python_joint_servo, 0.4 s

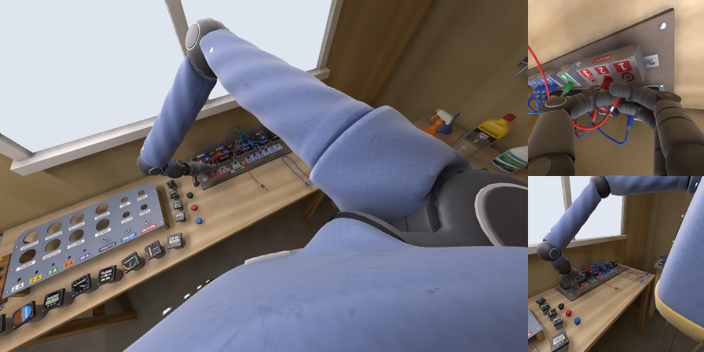R joints 94 -10 -136 90 -75 -17 125, 757 18 79, 43 -44 -79, 41 87 -27, 0, tips 0 -13 159, 15 0 158, -15 13 161. Torso joints 915. Base. Head -24 57. Camera 123 -30 868, 50 -22 -84, -40 -92 0
arm.servo_j([1.633, -0.174, -2.381, 1.569, -1.315, -0.302, 2.175])
arm.gripper.move(0.000)
arm.move_thumb(0.000, -0.013, 0.159)
arm.move_index(0.015, 0.000, 0.158)
arm.move_middle(-0.015, 0.013, 0.161)
torso.move(0.915)
base.move(0.000, 0.000, 0.000)
head.move(-0.411, 0.988)

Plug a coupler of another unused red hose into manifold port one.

arm.servo_j([1.634, -0.182, -2.373, 1.579, -1.327, -0.300, 2.190])
arm.move_thumb(0.000, -0.006, 0.155)
arm.move_index(0.015, -0.001, 0.158)
arm.move_middle(-0.015, 0.004, 0.157)
head.move(-0.409, 0.987)
